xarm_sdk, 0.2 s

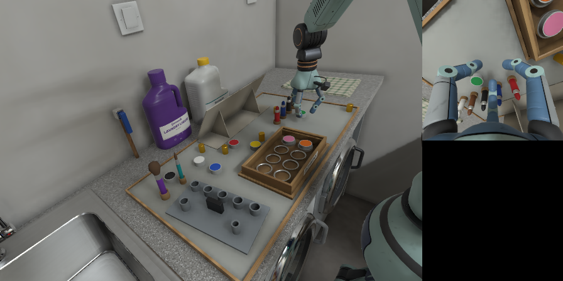R 361 -261 81, -1 1 -100, 87 50 0, 42, tips 0 -29 146, 25 14 147, -25 15 146. Base. Camera 96 469 475, 61 -58 -55, -75 -65 -15
arm.set_servo_cartesian([360.8, -261.4, 80.9, -179.8, -0.9, 119.7])
arm.set_gripper_position(253)
arm.move_thumb(0.0, -29.5, 146.4)
arm.move_index(25.2, 14.1, 146.8)
arm.move_middle(-24.9, 14.8, 146.4)
base.move(0.0, 0.0, 0.0)

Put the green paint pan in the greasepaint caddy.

arm.set_servo_cartesian([381.0, -303.9, 75.6, -179.8, -0.4, 116.5])
arm.set_gripper_position(254)
arm.move_thumb(0.0, -29.1, 146.4)
arm.move_index(25.4, 14.1, 146.7)
arm.move_middle(-24.5, 14.2, 146.3)
